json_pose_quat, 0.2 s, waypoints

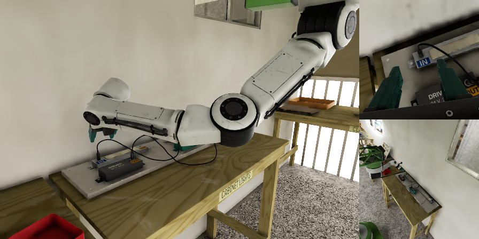R 911 313 159, 65 -22 -72, -31 -95 0, 55. Base. Camera 245 740 416, 59 -77 -26, -79 -61 0
{"arm": {"position": [0.911, 0.313, 0.159], "rotation": [0.059, 0.917, -0.146, 0.367], "gripper": 0.055}, "base": [0.000, 0.000, 0.000]}

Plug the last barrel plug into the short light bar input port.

{"done": true}
